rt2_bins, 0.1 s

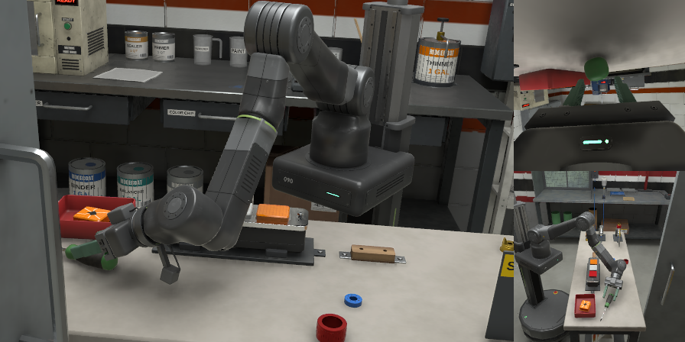R 748 -90 40, 20 -86 -46, 97 23 0, 56. Base. Camera 1318 695 546, -75 -56 -36, -62 79 5

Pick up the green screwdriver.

0 128 128 123 128 128 128 125 128 128 128
